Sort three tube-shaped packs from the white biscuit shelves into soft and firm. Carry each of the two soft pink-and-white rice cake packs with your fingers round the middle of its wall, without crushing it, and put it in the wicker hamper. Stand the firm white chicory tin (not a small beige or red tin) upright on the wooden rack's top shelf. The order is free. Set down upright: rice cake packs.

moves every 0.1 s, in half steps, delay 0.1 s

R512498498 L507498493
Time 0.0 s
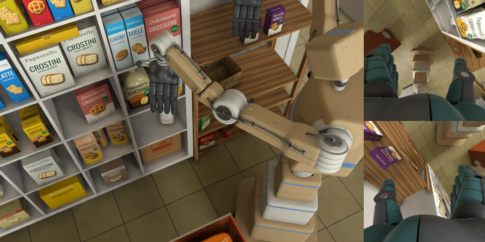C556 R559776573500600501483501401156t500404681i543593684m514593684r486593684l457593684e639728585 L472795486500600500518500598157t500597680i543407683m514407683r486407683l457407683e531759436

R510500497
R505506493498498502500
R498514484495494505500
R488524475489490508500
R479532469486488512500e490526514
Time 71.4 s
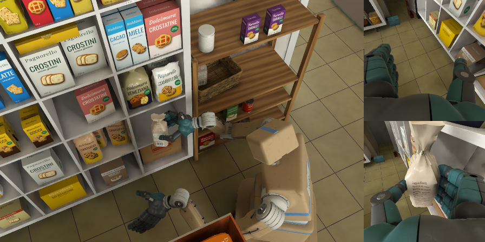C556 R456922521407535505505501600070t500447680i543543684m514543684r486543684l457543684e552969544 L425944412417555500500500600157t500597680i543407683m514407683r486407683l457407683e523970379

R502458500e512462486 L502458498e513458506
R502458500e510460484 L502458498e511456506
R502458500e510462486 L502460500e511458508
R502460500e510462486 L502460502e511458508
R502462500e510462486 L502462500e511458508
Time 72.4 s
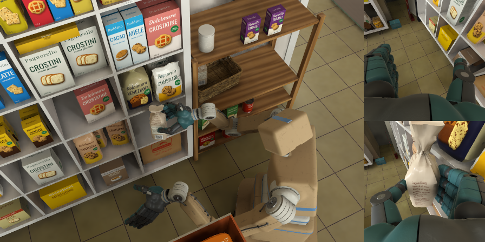C556 R456904521407536505505501600070t500447680i543543684m514543684r486543684l457543684e558948538 L425926412417556500500500600157t500597680i543407683m514407683r486407683l457407683e529947381

hold
R502492500
hold
hold
R502496500
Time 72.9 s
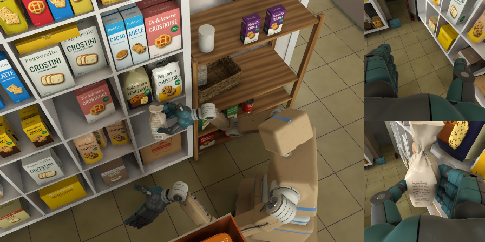C556 R456904521407537505505501600070t500447680i543543684m514543684r486543684l457543684e559948537 L425926412417556500500500600157t500597680i543407683m514407683r486407683l457407683e529947381

L502490500
Re505496493 L502486500e500490502
Re511494490 L502482500e503484504
R502494500e512492488 L502478500e505480503
Re514494488 L502478500e503478504
Re518492485 L502474500e503474504
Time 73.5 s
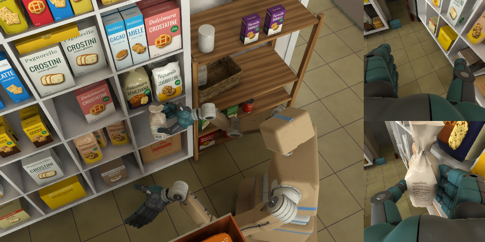C556 R455904521407536505505500600070t500447680i543543684m514543684r486543684l457543684e561947536 L425923412417556500500500600157t500597680i543407683m514407683r486407683l457407683e530944382

R502498500e520490483 L502470500e505472503
Re522488483 L504466499500500502500e505468505
Re523484480 L504466499e505464505
Re525482480 L502462500e505460505
R502496500498500500500e527480480 L502460500e505456505
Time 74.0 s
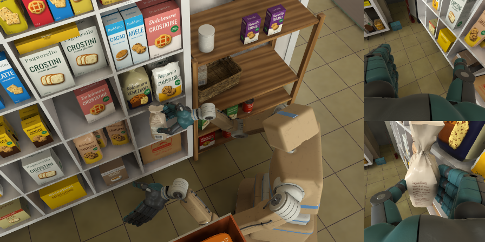C556 R455905521407537505505501600070t500447680i543543684m514543684r486543684l457543684e567944532 L425916412417556500500500600157t500597680i543407683m514407683r486407683l457407683e531936382

Re527478478 L502458500e505454505
Re527476478 L502456500e505452505
Re527474478 L502456500e503452506
Re525472478 L502454500e503450504
Re525472480 L502452500e503450504
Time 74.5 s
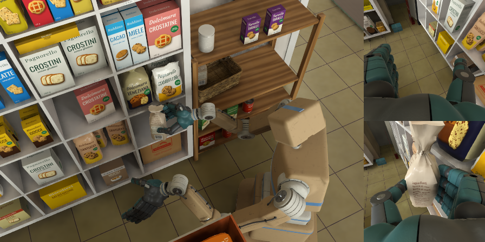C556 R455905521407537505505501600070t500447680i543543684m514543684r486543684l457543684e575938526 L425905412417556500500500600157t500597680i543407683m514407683r486407683l457407683e533924383

Re523470480 L502452500e501450504
Re522470483 L502452500e501450504
Re520468483 L504450499e501450504
Re520466483 L504450499e501450504
R502494500e518466485 L502454500e501450504
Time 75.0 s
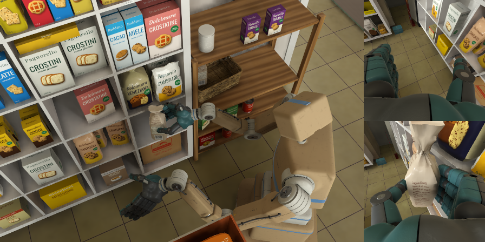C556 R455905521407537505505501600070t500447680i543543684m514543684r486543684l457543684e583930521 L425893412417555500500500600157t500597680i543407683m514407683r486407683l457407683e534911383

Re516466485 L502458500e501452506
Re516464487 L502458500e503454506
Re516464487 L502456500e503452504
R504494499e514462488 L502456500e501450504
Re512462488 L502458500e501452504
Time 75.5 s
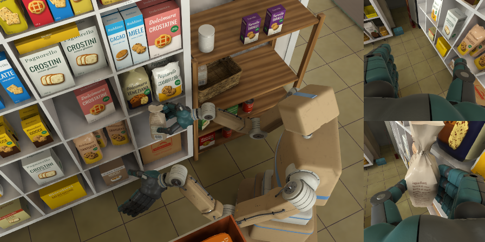C556 R455905521407537504505501600070t500447680i543543684m514543684r486543684l457543684e589921517 L425881412417555500500500600157t500597680i543407683m514407683r486407683l457407683e535899384

Re511462490 L504460499e503454504
R502496500e511462490 L504460501e503456504
Re509460491 L502464502500500500500e503456506
Re507464493 L502468500e501460504
R502494502e503470495 L502472500e500466502
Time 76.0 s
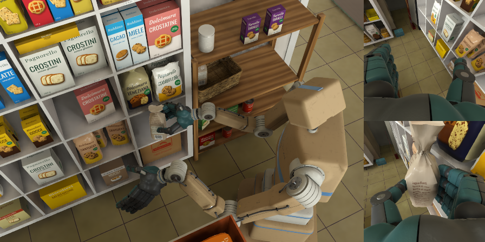C556 R455905521407537504505501600070t500447680i543543684m514543684r486543684l457543684e594912514 L425871412417556500500500600157t500597680i543407683m514407683r486407683l457407683e537887385

Re500476498 L502474500e498472502
Re498480498 L502476500e496474503
Re498482498 L504478499e496478503
L504482499e496482503
L502486502e496484503
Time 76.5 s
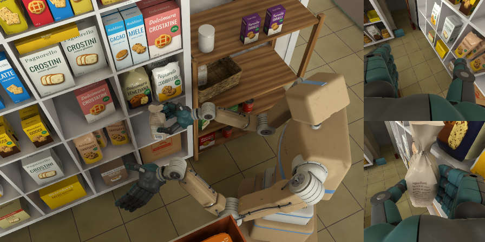C556 R455905521407537504505501600070t500447680i543543684m514543684r486543684l457543684e596906513 L425866412417556500500500600157t500597680i543407683m514407683r486407683l457407683e538881385

R502494500 L502490502
L502492500500500500500
hold
hold
hold
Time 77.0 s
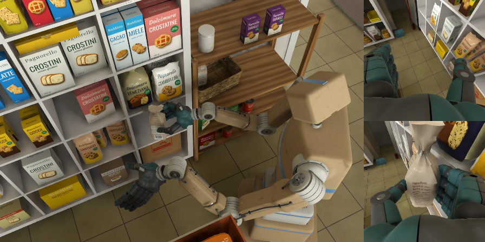C556 R455905521407537504505501600070t500447680i543543684m514543684r486543684l457543684e596905513 L425865412417556500500500600157t500597680i543407683m514407683r486407683l457407683e538879385

R506494501500502502500
R524494509500504500500
R547496515500506500500
R568496524500510500500
R581496530500514498500
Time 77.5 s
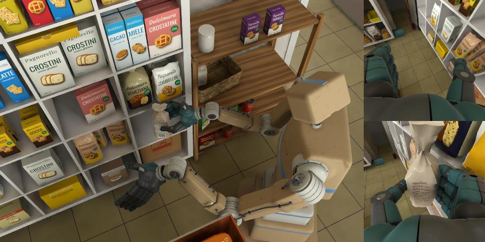C556 R462904524407537508509501600070t500447680i543543684m514543684r486543684l457543684e600906512 L424865412417556500500500600157t500597680i543407683m514407683r486407683l457407683e537879385

R590496535500514498500
R597498538500516498500
R601498541500516498500
R601496541500516500500
R601496541500516500500
